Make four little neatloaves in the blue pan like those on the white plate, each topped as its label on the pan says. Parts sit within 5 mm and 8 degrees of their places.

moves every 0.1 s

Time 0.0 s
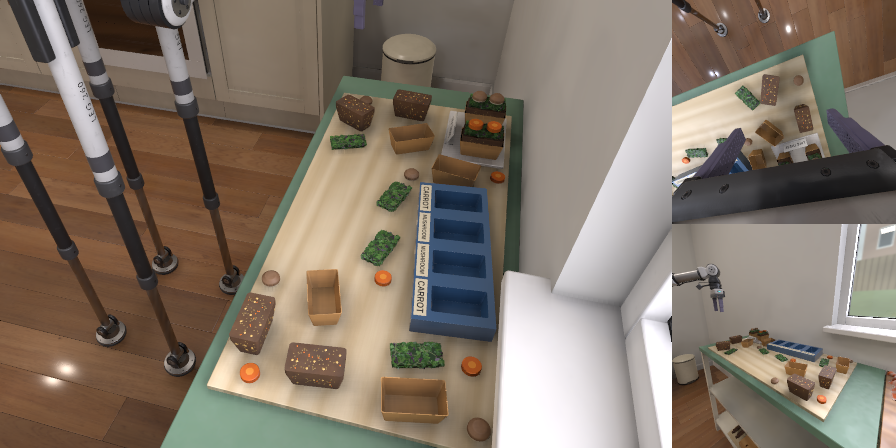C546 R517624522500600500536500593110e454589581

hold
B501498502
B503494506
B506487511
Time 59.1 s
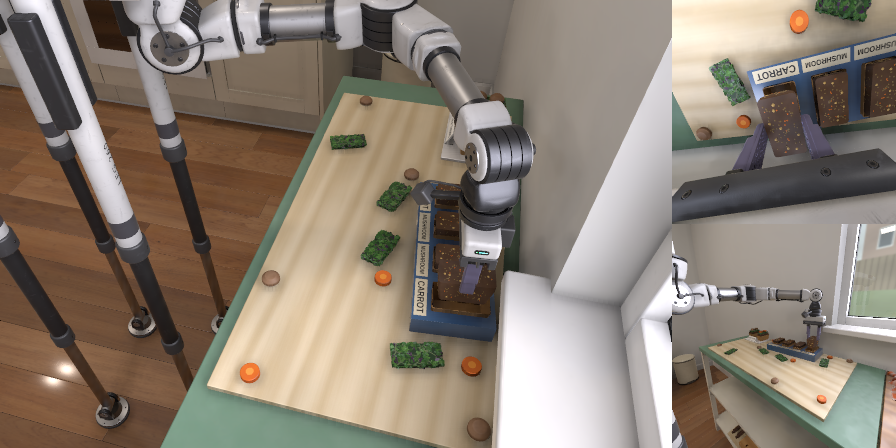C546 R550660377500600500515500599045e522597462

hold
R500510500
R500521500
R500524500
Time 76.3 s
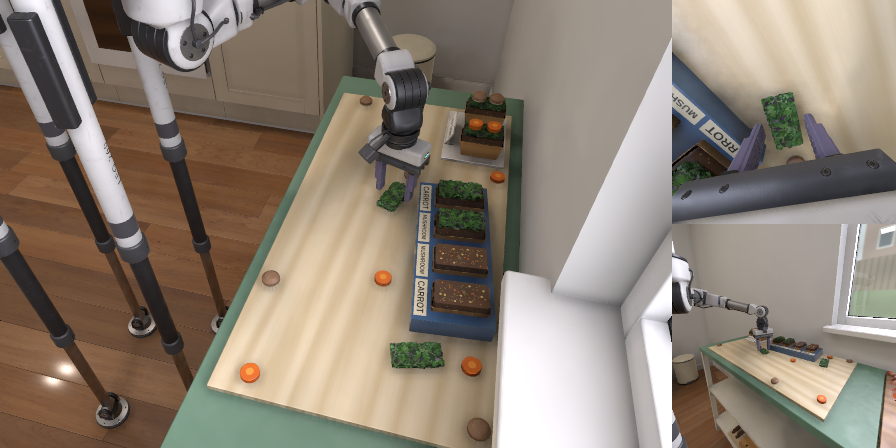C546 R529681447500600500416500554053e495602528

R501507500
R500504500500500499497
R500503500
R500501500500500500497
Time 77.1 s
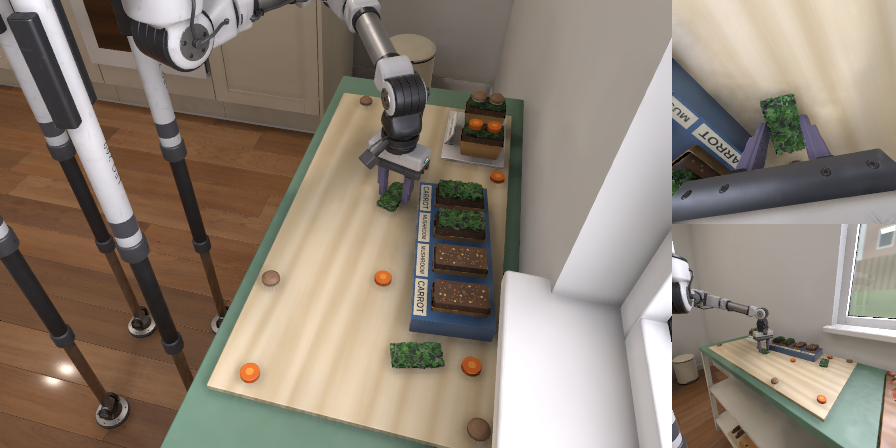C546 R529684447500600500415500553041e495603528

hold
hold
hold
hold
R500484500500502500500
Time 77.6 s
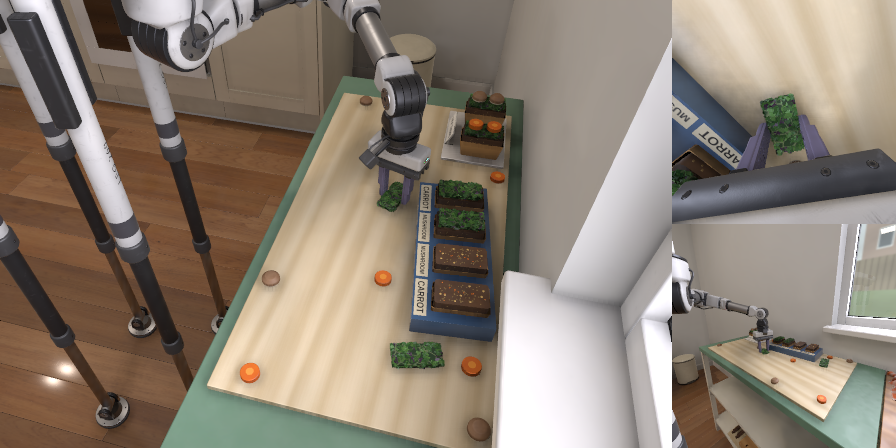C546 R529683447500600500415500553039e495603528

R500468498500505500500
R504458491500514500500
R509457480500523500500e512483486
R515464468501527500500
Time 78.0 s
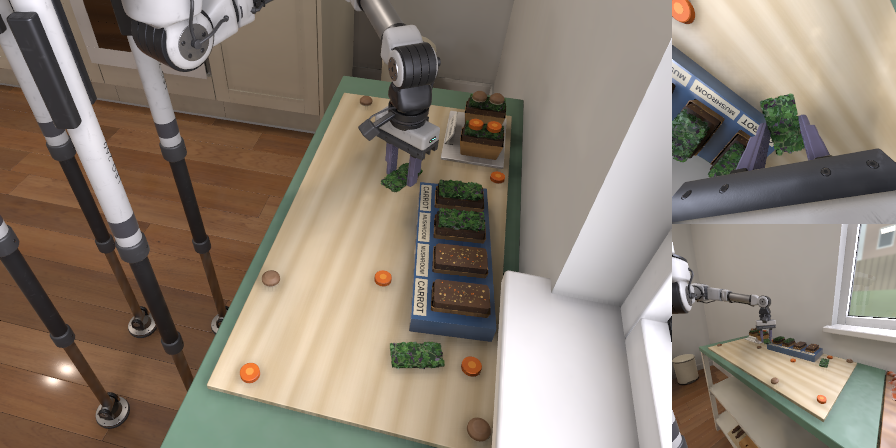C546 R532665442500600500431500573039e497595525

R519475459501527501500
R521486453500527501500
R522494451500527500500
R522498451500527499500
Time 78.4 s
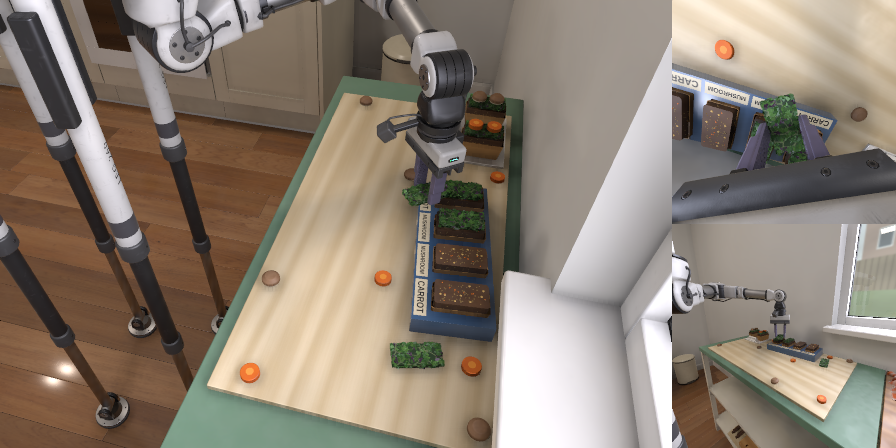C546 R540660424499600500461499592039e510593508

R522501451500527500500
R523504451500527500500
R522507453499526499500
R517511464499521499500
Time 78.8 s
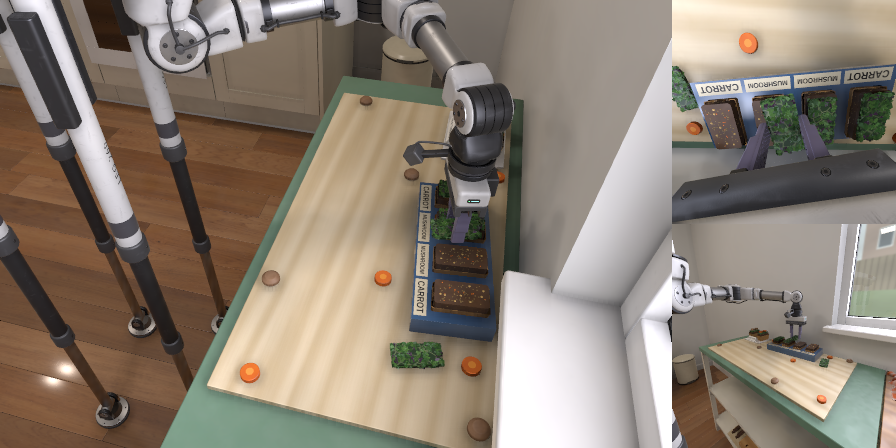C546 R551662401499600500504500600039e519596487

R511513477500515499500
R505509490500508499500
R502503497
hold
R500500500
